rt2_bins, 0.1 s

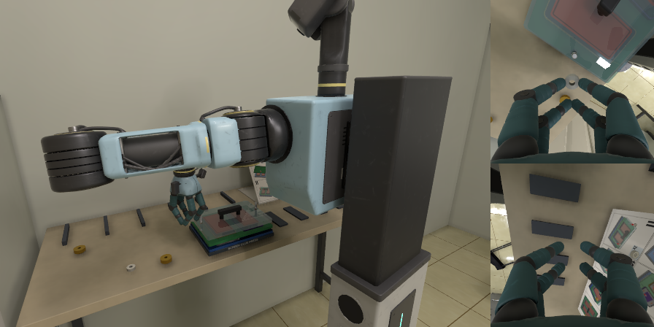R 358 -181 923, 0 0 -100, 100 5 0, 22, tips 18 -19 131, 19 19 131, -19 19 131, -19 -19 131. L 329 252 904, 1 0 -100, -90 -43 -1, 16, tips 19 16 131, 19 -17 131, -19 -7 131, -19 6 131. Base. Camera -348 529 1267, 78 -56 -27, -59 -81 -1

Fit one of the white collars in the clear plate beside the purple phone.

0 128 128 128 128 128 128 205 128 128 128 128 128 128 128 128 128 128 128 128 128 112 133 128 128 137 250 128 128 128 128 128 128 128 128 128 128 128 128 128 128 128
